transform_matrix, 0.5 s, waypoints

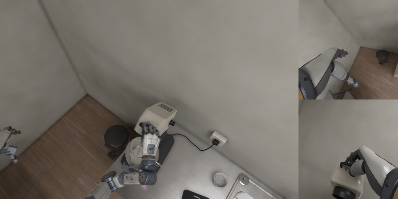R 365 -532 1400, 88 -3 -47, 41 -44 80, 2, tips 15 40 123, 20 59 126, 4 55 124, -12 55 123, -28 57 109. L 385 -13 1500, 0 0 -100, -100 0 0, 96, tips 15 12 123, 21 -106 124, 4 -106 125, -13 -107 122, -28 -104 102. Camera 29 -462 2289, 47 -13 -87, -26 -97 1
right matrix: 0.236 0.409 0.882 0.365 0.896 -0.442 -0.035 -0.532 0.376 0.798 -0.471 1.400; gripper: 0.002; thumb: 0.015 0.040 0.123; index: 0.020 0.059 0.126; middle: 0.004 0.055 0.124; ring: -0.012 0.055 0.123; little: -0.028 0.057 0.109
left matrix: 0.001 -1.000 -0.001 0.385 -1.000 -0.001 -0.001 -0.013 0.001 0.001 -1.000 1.500; gripper: 0.096; thumb: 0.015 0.012 0.123; index: 0.021 -0.106 0.124; middle: 0.004 -0.106 0.125; ring: -0.013 -0.107 0.122; little: -0.028 -0.104 0.102

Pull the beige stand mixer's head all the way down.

right matrix: 0.181 0.281 0.942 0.317 0.951 -0.295 -0.095 -0.481 0.251 0.913 -0.321 1.338; gripper: 0.000; thumb: 0.017 0.047 0.120; index: 0.020 0.049 0.123; middle: 0.005 0.055 0.124; ring: -0.012 0.052 0.122; little: -0.027 0.054 0.108
left matrix: 0.001 -1.000 0.000 0.384 -1.000 -0.001 -0.002 -0.013 0.002 0.000 -1.000 1.500
